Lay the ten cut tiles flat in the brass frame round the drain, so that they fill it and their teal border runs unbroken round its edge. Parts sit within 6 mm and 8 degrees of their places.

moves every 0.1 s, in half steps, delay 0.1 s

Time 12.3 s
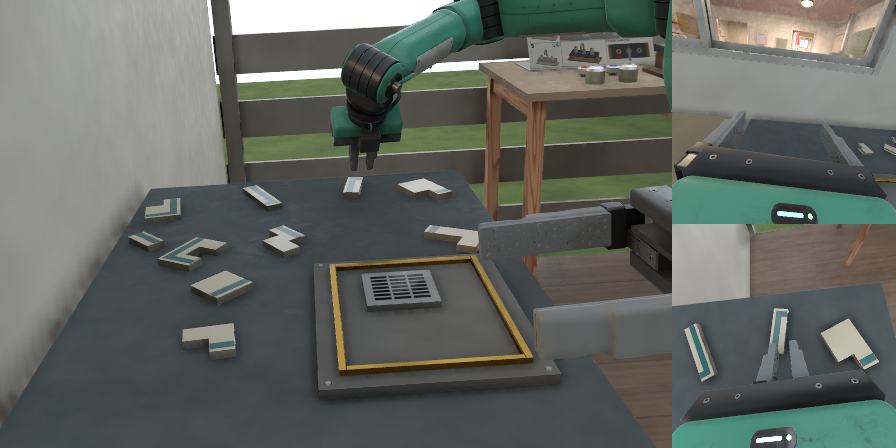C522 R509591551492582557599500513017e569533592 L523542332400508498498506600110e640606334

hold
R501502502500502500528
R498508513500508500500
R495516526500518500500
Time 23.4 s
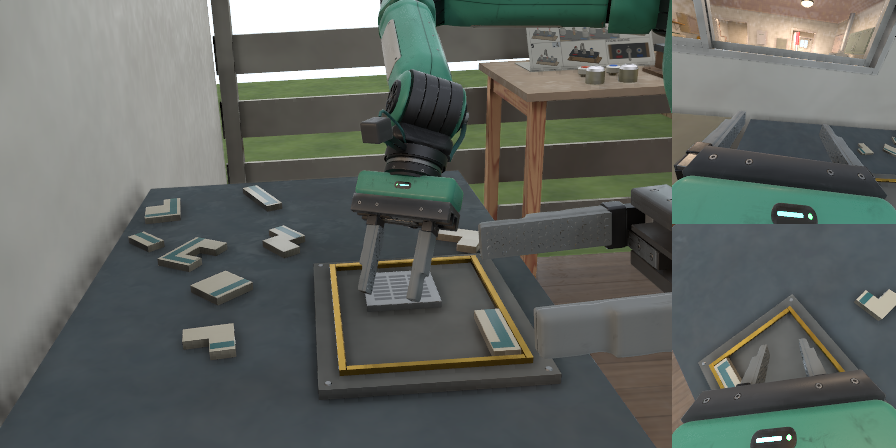C522 R509589423473581448411500546045e531520540 L523542332400508498498506600110e639607333

R425498511498538501500e495508489
R427500512499538503500e493512481
R426500513499538503500e495512480
R424502514499538503500e494508478
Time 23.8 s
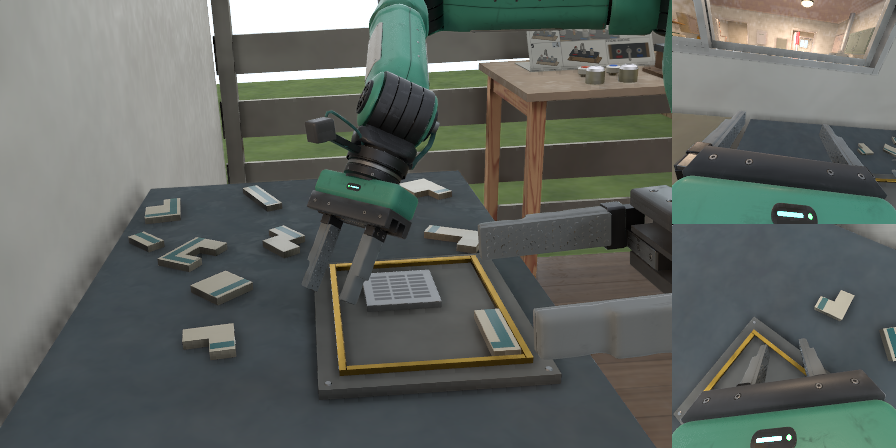C522 R493589425459580457428500569045e530522537 L523542331400508498498506600110e639606334

R425504511499538503500
R425504511499538503500
R426506513498538501500
R426510513498538501500
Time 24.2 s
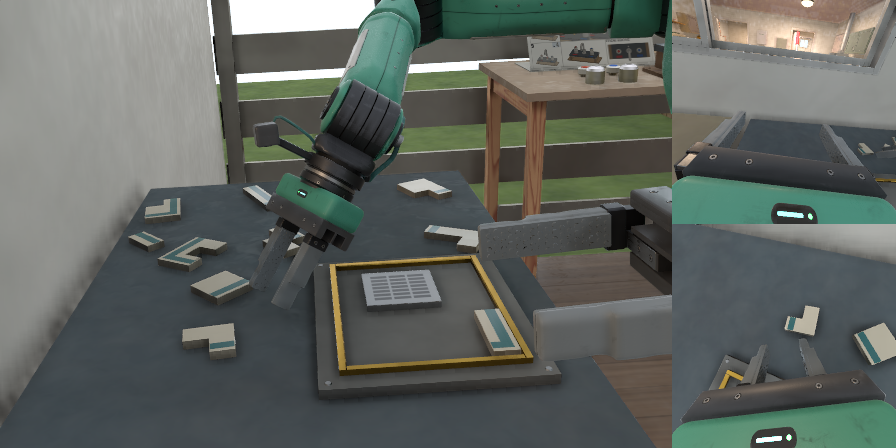C522 R476590427448580470450500586045e529525531 L523542331400508498498506600110e639607334

R427516512499536503500e491514451
R432522511501534502500e492512449
R442524509501530502500
R458526507499522503500
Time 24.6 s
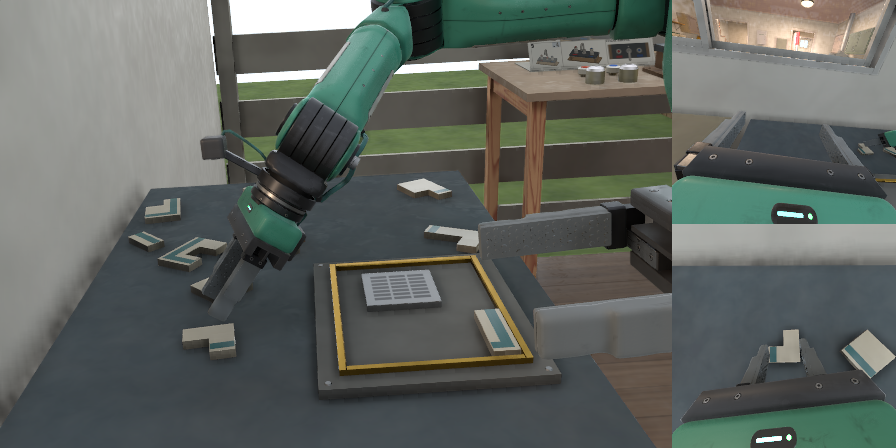C522 R460594429441579486476500597045e527529520 L523542331400508498498506600110e639607334

R471522506499514503500
R487516506501508502500
hold
hold
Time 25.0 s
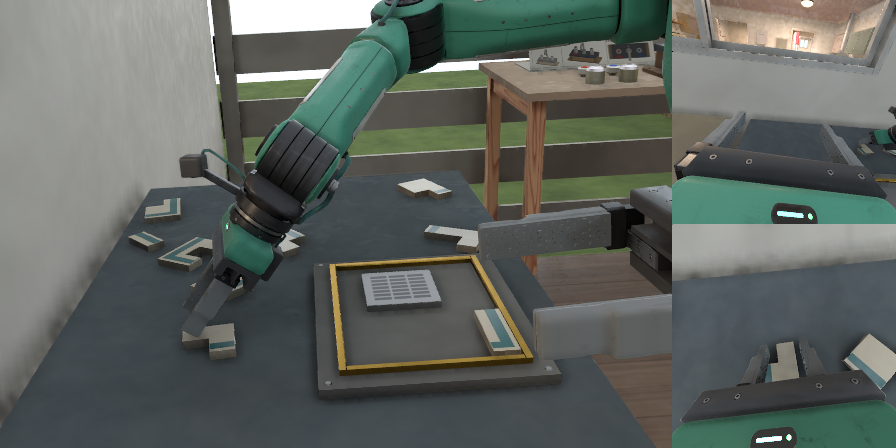C522 R456598430439579490483499599045e527531516 L523542331400508498498506600110e639607334

hold
R501508502
R500516504498500501500
R502522503
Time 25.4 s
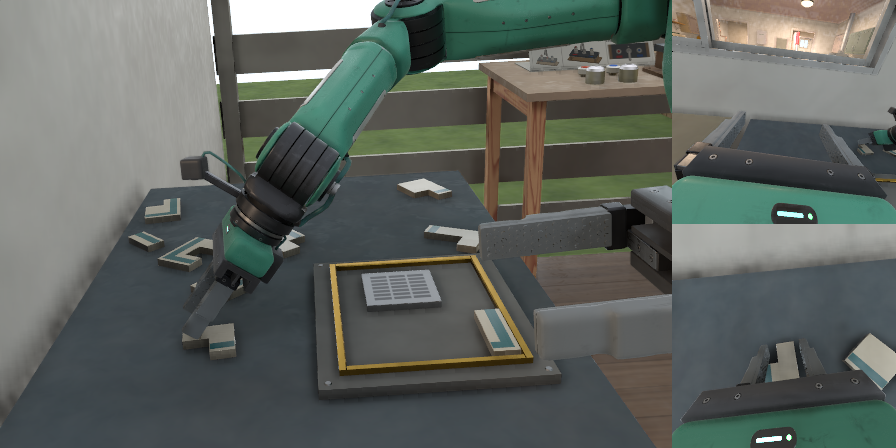C522 R456599430439579490483499599045e527532516 L523542331400508498498506600110e639607334

R502522503
R502516499
hold
hold
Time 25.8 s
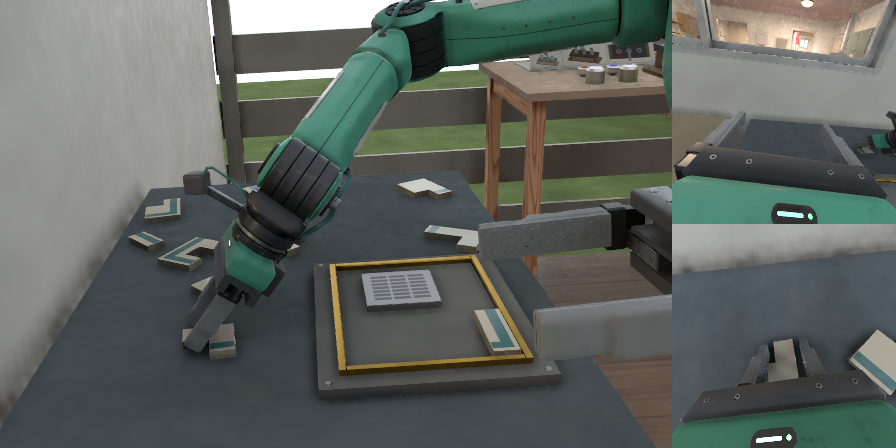C522 R455603430439578490483500599045e528534516 L523542331400508498498506600110e639607334

hold
hold
hold
R501498502
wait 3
R501500502500500500473
hold
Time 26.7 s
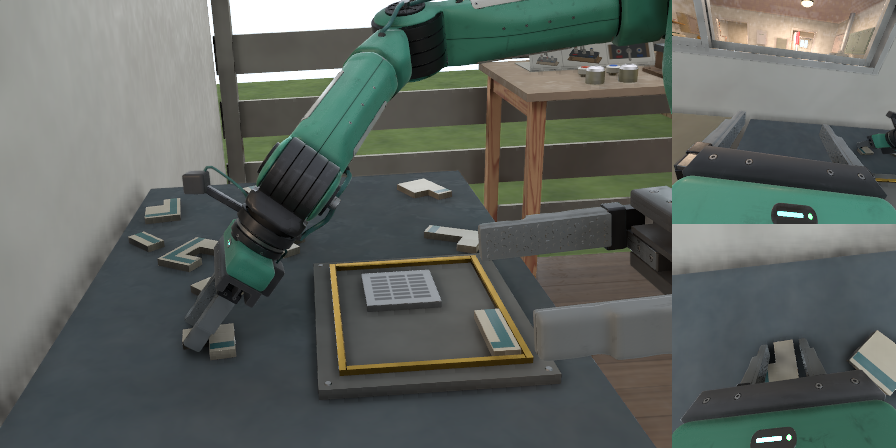C522 R455602430439578490483500599045e528534516 L523542331400508498498506600110e639607334

hold
hold
R503490501
R503474501
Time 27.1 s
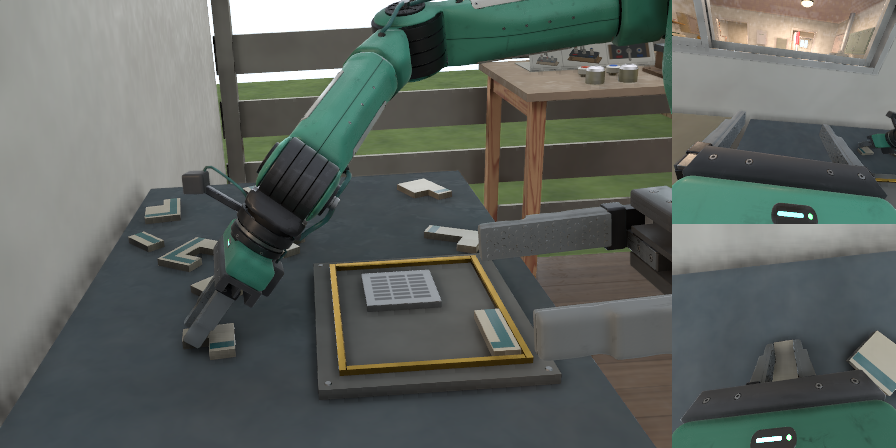C522 R455602430439579490483500599028e528534516 L523542331400508498498506600110e639607334

R512462500
R531458497500502500500
R554458493
R574462490500504500500e499470510
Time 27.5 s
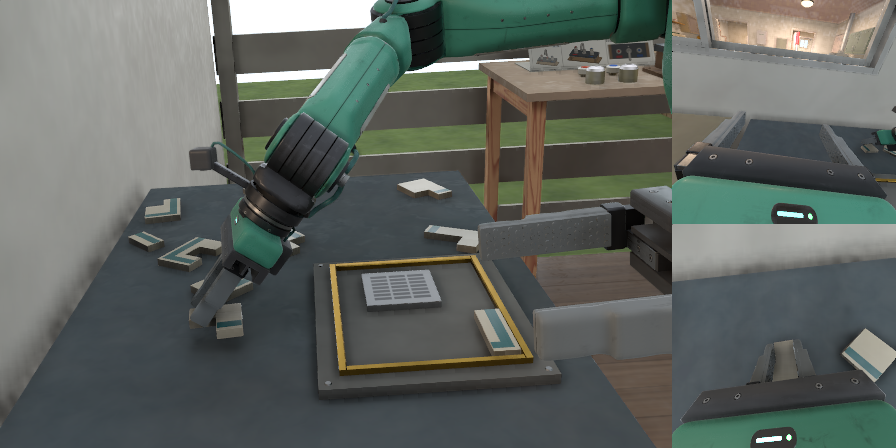C522 R461593429439578490484500599028e527529519 L523542331400508498498506600110e639607334

R587472489500506500500e501474509 Le501498502
R598482487500506500500e499484503
R603494484e499492498
R603496484502506499500 Le499498498
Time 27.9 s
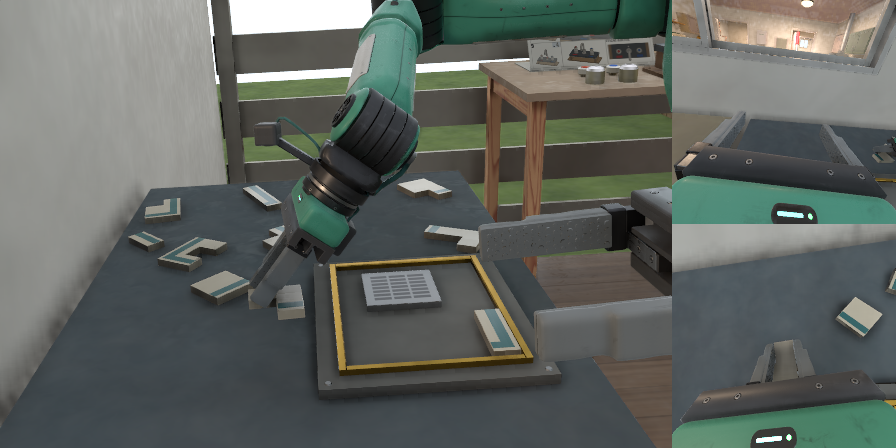C522 R478589427438578492487500599028e527526520 L523542331400508498498506600110e640607334

R604500486502506499500
R604502486500506500500
R606508485499506498500
R603508484499506498500
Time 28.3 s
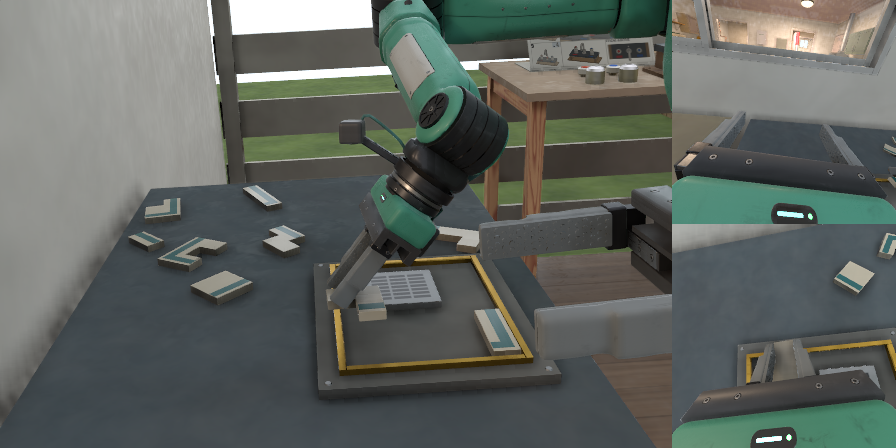C522 R500589424438578495491500600028e527525517 L523542331400507498498506600110e640606334

R597514485500506500500
R588520486
R569524490502504499500e501520464
R550524493e501514471
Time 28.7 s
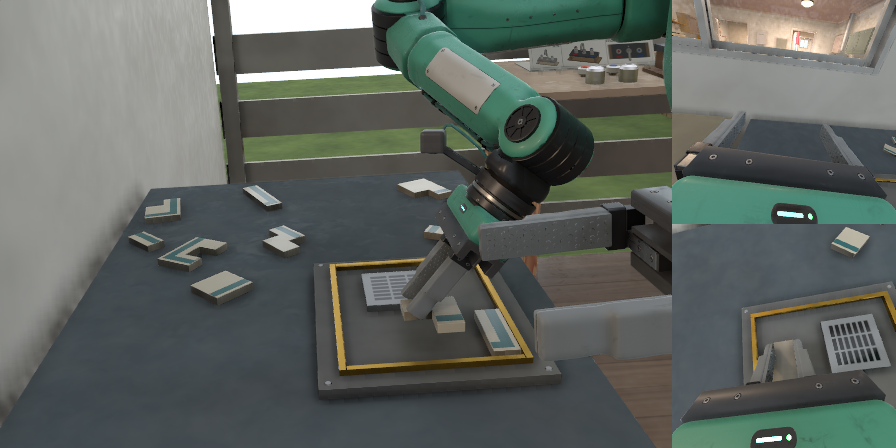C522 R519592421438578496494500600028e527530510 L523542331400508498498506600110e640606334

R528518497
R514510501
hold
hold
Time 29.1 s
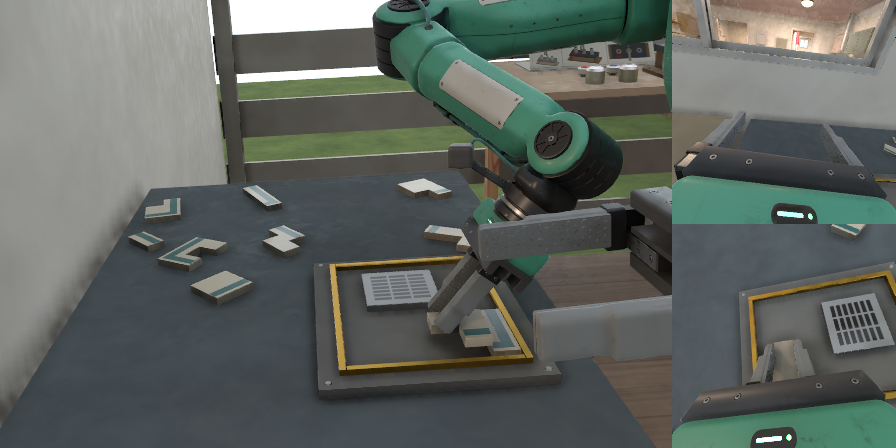C522 R525595420438579498495500600028e527532506 L523542331400508498498506600110e640606334

hold
R500502500
R499504498498500501500
R499506498
R500508500
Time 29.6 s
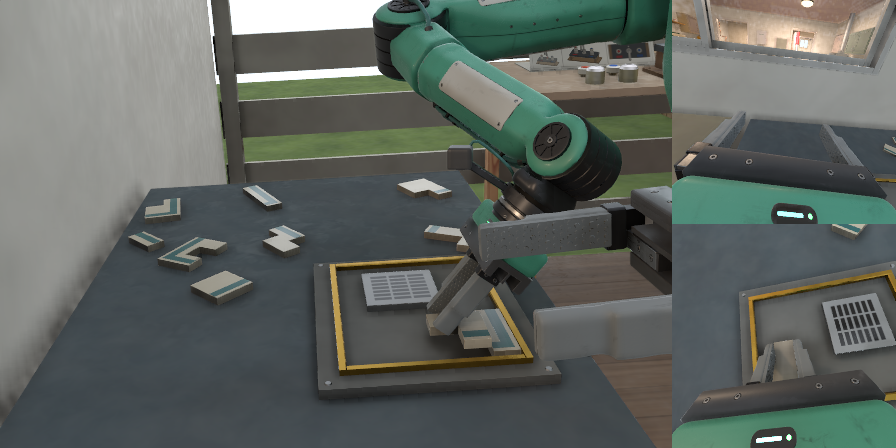C522 R524596420438578497496500600028e527532506 L523542331400508498498506600110e640606334

R503508501
R505508501
R505508501
R503510501
